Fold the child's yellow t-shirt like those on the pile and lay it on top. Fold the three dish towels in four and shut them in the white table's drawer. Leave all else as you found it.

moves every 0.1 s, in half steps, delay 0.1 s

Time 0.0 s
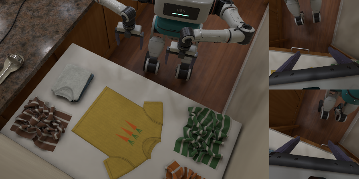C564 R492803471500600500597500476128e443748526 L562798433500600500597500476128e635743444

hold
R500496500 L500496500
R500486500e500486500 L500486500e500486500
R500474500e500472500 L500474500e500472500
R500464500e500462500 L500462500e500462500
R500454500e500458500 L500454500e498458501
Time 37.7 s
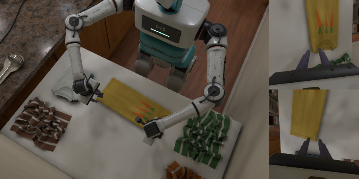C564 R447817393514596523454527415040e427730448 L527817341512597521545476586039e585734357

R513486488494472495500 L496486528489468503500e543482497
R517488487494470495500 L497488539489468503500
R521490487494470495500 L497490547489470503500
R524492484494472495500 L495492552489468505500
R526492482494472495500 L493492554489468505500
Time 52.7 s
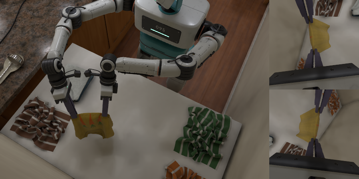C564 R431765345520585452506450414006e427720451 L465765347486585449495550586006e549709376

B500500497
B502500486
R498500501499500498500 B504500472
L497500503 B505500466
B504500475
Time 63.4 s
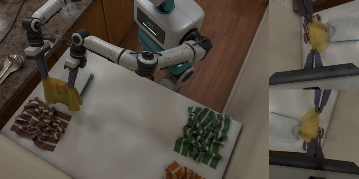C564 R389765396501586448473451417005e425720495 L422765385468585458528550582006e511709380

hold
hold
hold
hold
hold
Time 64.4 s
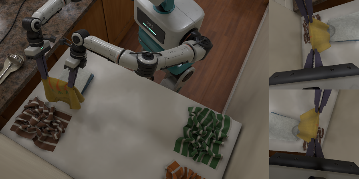C564 R389765396501586448473451417005e426720495 L422765385468585458528550582006e511709380

hold
hold
hold
hold
hold
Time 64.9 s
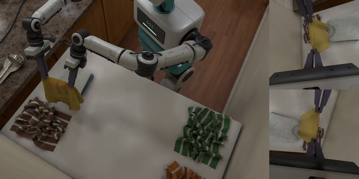C564 R389765396501586448473451417005e426720495 L422765385468585458528550582006e511709380

hold
hold
hold
hold
R490500501 L489500499
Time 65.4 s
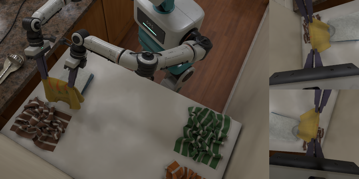C564 R389765396501586448473451417005e426720495 L422765385468585458528550582006e511709380

R478500503498502501500 L477500499498502501500
R468502504498504501500 L466502500498504501500
R464502505498506501500 L462502499498504501500
R468502505497506503500 L464504498499506502500
R470504505497506503500 L468504499499506502500
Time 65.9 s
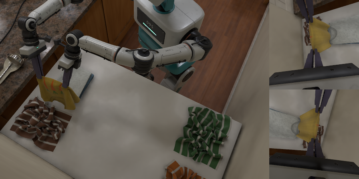C564 R381765397499585447470449419005e426721493 L413766384467585459530551580006e506712387

R476506505498506501500 L475504499498504501500
R484508503498506501500 L481506499496504501500
R490512503 L490512501497504503500
R497516503498502501500 L496516501499504502490
R501522502 L501522502
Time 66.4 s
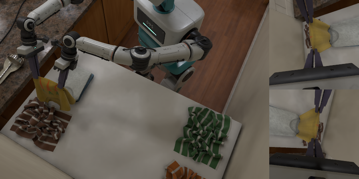C564 R377768398496584445467447422005e425723494 L409768385464583458532553578006e505715390

R501526504 L501526504502500499500
R502520508502500499500 L502520508
R505512515504500499500 L507512515502500499500
R509506522504500499500 L511506522504502501500
R512504526504500499500 L512504526504502501500
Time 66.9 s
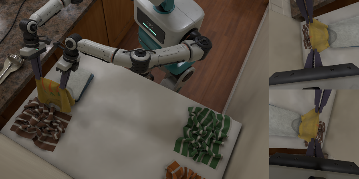C564 R379773401496585447467449421005e424724498 L410773388464584460533551579005e505716388

R513504529503500497500 L511504530504502499500
R514504531503500497500 L514504531504500499500
R512506534 L514504533504500499500
R514506533504500499500 L514504531504500499500
R513506529 L511508530506502498500
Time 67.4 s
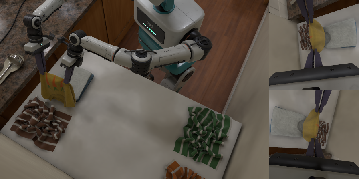C564 R382774410497586449466451419005e423725508 L414774396464586463533549581005e505715387

R510508526503500497500 L510510526
R509510524505500496500 L511510524504500501500
R509512522 L509512524504500501500
R509514522504500499500 L509516522504502499500
R509518522 L509518522504502499500
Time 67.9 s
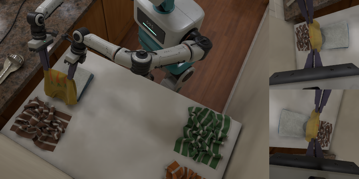C564 R385777416499588452466455418005e423725514 L417778403463587467534545582005e506716387

R509520522503500497500 L509518522504500501500
R509520522503500497500 L508520520504500501500
R510520520504500499500 L508522520504502499500
R508522519504500499500 L508522519504502499500
R504516513 L507516515504500501500
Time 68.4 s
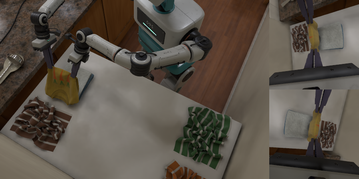C564 R388783422500589455465458416005e423727519 L419783409463588471535542584005e505718386

R503510510502500499500 L505510509
hold
R501502502 L501502502
hold
hold
hold
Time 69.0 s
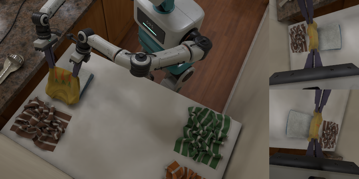C564 R388785423500590456465458416005e423728520 L419785410463588472535541584005e505719386

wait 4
R503504503 L502504506
R505510511502500499500 L505510511502500499500
R507518517 L507518515
R508520519504500499500 L508520519504502501500
R508522520503500497500 L508520520
R508522520503500497500 L508520519504500499500
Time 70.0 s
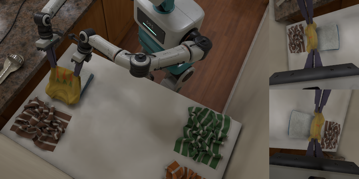C564 R390789427501590457465460415005e424729523 L421789414462589474535540585004e505721386

R508522520504498499500e502500512 L508522520504500499500
R508522520504498499500e502500512 L508524520504500501500
R508520519504500499500e502504512 L510524520504500501500
R508522520504500499500e504504513 L508522520504502499500
R506522521504500499500 L508522520504502499500
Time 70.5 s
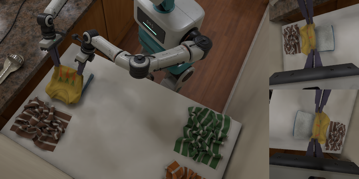C564 R392795433502592460465464414005e424730527 L423795420463590477535537586004e504724386

R508522520 L508520519504500501500
R510520518503500497500 L508520519504500501500
R508524519 L508524519
R506524519502500499500 L508524519502502499500
R508524519502500499500 L508524519504500499500
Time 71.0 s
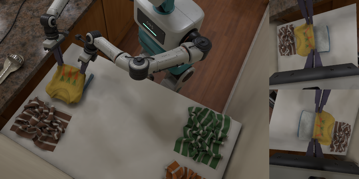C564 R394801438504593463464466413005e425732531 L426801425463591480536534587004e504728387

R508522519504500499500 L508522519504500501500
R508524519 L508522519
R508524519502500499500 L508524519502500499500
R508522519502500499500 L508524520504500499500
R508524519504500499500 L508524519
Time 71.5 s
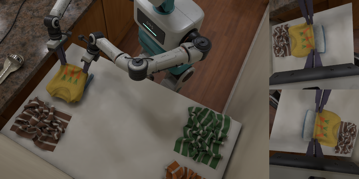C564 R396808443504593465464468412005e426734534 L428808430463591483536532588004e503732388

R508524519 L507524517502502501500
R506524519502500499500 L507524517
R507522517 L507522517502500499500
R506518513501500498500 L506516513502500499500
R503512510 L505512509
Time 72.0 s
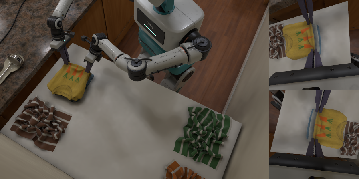C564 R398814448505594466464470412005e427736537 L430814435462591485537530588004e502735390

R501506504502500499500 L502506506502500499500
L501502502
hold
hold
R500500500500500500529 L500500500500500500529
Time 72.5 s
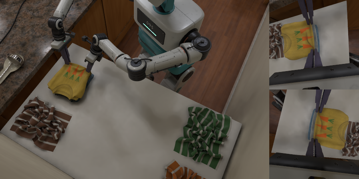C564 R399815449505594467464471411005e427736537 L430815436462591485537529588004e502735390

hold
hold
hold
hold
L500500500
R500498500 L500498500
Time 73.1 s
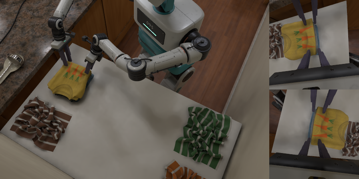C564 R399815449505594467464471411034e427736537 L430815436462591485537529588033e502735390

R500488500 L502490499
R499476502 L502478501
R499464504 L502464501
R499458504 L504458501
R501466502 L504466501
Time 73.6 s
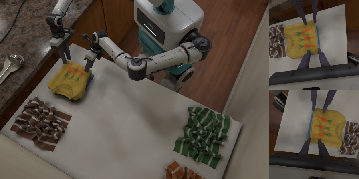C564 R398808450505594467464471412034e428734539 L431808436462591485537529588033e503731389

R501478502 L502478501
R501490502 L500488500
hold
hold
hold
R502490501502502501500 L495490483503498503500
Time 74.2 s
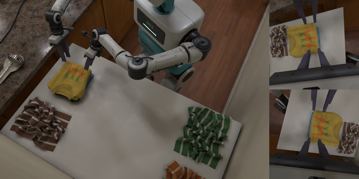C564 R399805450505594467464471411034e428733539 L431805436462591485537529588033e503730388

R506478505506502505500 L490478461504496507500
R509466503508502506500 L484468440507494508500
R514460504510502505500 L478464427509494510500
R513460502510502505500 L476468422509492510500
R513462500510502505500 L476476422508492512500
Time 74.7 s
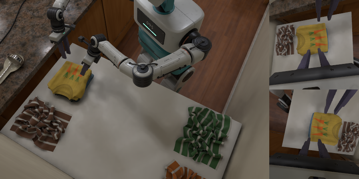C564 R401796451500597474463476410034e428729539 L426797419456589489529526592033e510727375

R513466496510504505500 L473486425510494512500
R513470494509504503500 L472496423511494509500
R512472490509502502500 L470506415513494509500
R511472486508502500500e494480475 L469512411515494508500
R509472483508504498500e495474468 L468520409517496507500
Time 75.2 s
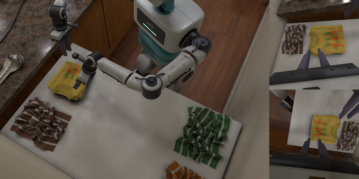C564 R405787449496598482461482410034e426724533 L418796396448586497522517596033e519732363

R511474480506504498500e495480468 L466526410517496507500
R509476481506502498500 L468530416517496507500
R509482481506502498500 L471530425515496508500
R507488481506504498500 L476534440512496507500
R506492484506504498500 L478536456512496505500
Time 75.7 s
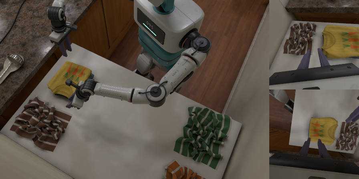C564 R407781443498599488457489410034e425720524 L410805375443582508518503598033e522743360

R504496484 L482540468507498504500
R504500486 L486544475
R505502488 L488550483
R503500491 L492554486
R502500493 L493544492
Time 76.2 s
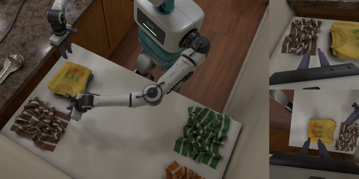C564 R408781440498599490457490410034e424719520 L406818368442581511517499599033e519751366

R501500496 L497528497
L498512501
L500504500
hold
hold
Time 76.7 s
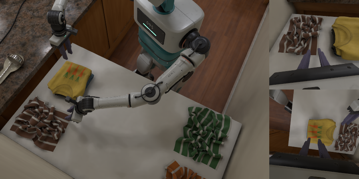C564 R408781439498599490457490410034e424719520 L406822368442581510517500599033e518754367

L496506499
L492514500
L486520502
L484524501
L486520502
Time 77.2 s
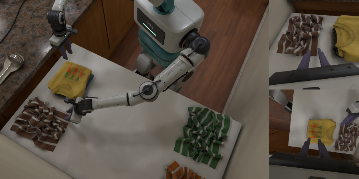C564 R408781439498599490457490410034e424719520 L403826368442581510517499599033e515756373

L490512503
L496506501
hold
hold
hold
L498500501
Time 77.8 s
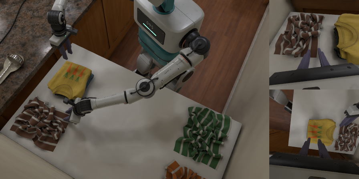C564 R408781439498599490457490410034e424719520 L402828368442581510517500599033e513756376

L496504499
L496506501
L496506501
L496506501
L496506501
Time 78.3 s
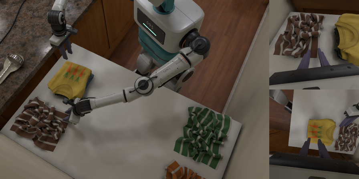C564 R408781439498599490457490410034e424719520 L401828368442581510517500599033e511756380

L498508501
hold
hold
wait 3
L502510499499500498497
hold
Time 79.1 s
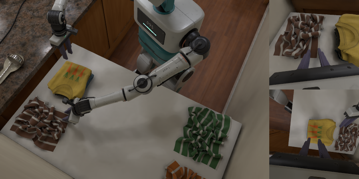C564 R408781439498599490457490410034e424719520 L400828368442581510517500599033e510756382

L502508501
hold
L502510499500500500497
hold
L502508499499500498497
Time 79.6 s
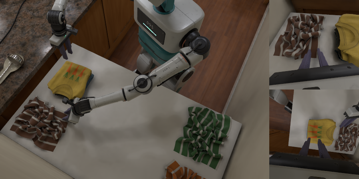C564 R408781439498599490457490410034e424719520 L400828368441580510517500599028e510756381

hold
L502510501499500498497
hold
L504510499501500498497
hold
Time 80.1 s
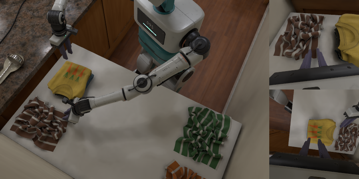C564 R408781439498599490457490410034e424719520 L400828369442581510517500599020e509756382

L502510499499500498497
hold
L504510501500498500497
hold
L504512499499500498497
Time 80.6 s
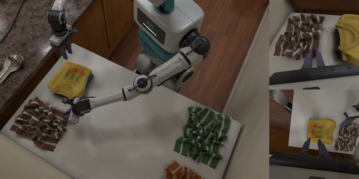C564 R408781439498599490457490410034e424719520 L400828368441580509516500599015e510756380

L502512501
L502512501501500498497
hold
L504510499499500498497
hold
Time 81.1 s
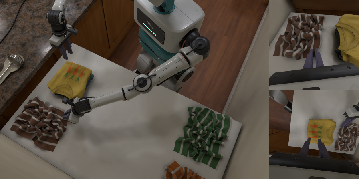C564 R408781439498599490457490410034e424719520 L400828369441580510516500599006e510756382

L504512499499500498497
hold
hold
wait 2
L502512499501500498507
hold
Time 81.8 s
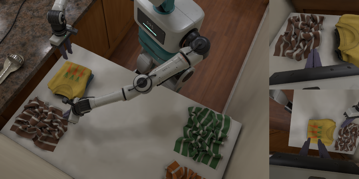C564 R409781439498599490457490410034e424719520 L400828368441580510516500599002e509756383

R498502499
hold
hold
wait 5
L508502498499500498490
L514490498
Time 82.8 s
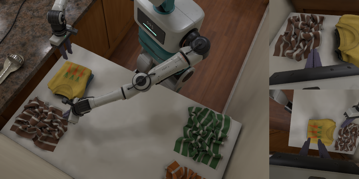C564 R408781439498599490457490410034e424719519 L400828368442581510516500599002e510756382

L522476496499500498500
L527466494498502499500
L531468493496504495500
L535474492494506493500
L536476489492506494500
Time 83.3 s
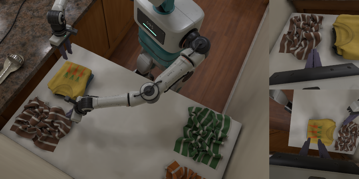C564 R408781439498599490457490410034e424719520 L408821367444583508519503598002e519752366

L540478488491506492500
L544482487491506492500
L544486487491504492500
L534490488494504493500
L522496491496504495500
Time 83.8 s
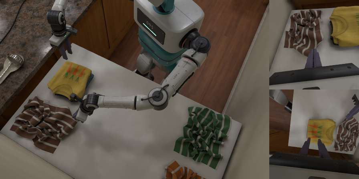C564 R408781439498599490457490410034e424719519 L419816363450586503523510597002e527746357

L511498497
hold
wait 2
B500500501
B500500509
B500500524
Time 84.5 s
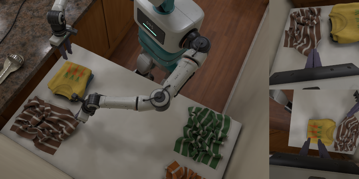C564 R408781439498599490457490410034e424719518 L420816362451587503524511597002e529746356

R501500498 L501502498 B500500540
B500500553
R501500498 L501500498 B500500561
R501500498 B500500565
R501500498500498500500 L502500499 B500500564
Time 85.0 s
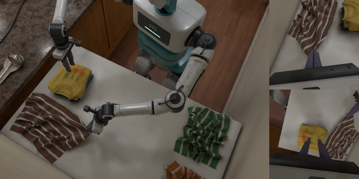C564 R417781413500599489474490404034e417719491 L443816340451587494506510599002e553746355

R500500500 B500500559
B500500549
B500500535
R499500502 B500500518
L496500501
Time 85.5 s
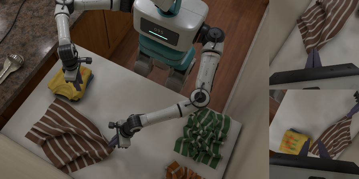C564 R431781390502599490494490401034e416719470 L470816323453587485487510599002e572746357

R497500503 L494500502
R498500501500502500500
hold
L502500499
hold
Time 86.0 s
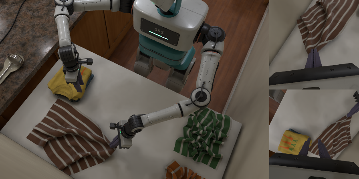C564 R430781390502599490493490401034e416719470 L469816323453587485487511599002e571746357

hold
R501506496500504500500 L513500494499504498500
R499512490502508499500 L527500486501508498500
R500520485504514501500 L539498478501510496500
R501524481504516501500 L546500473502514493500
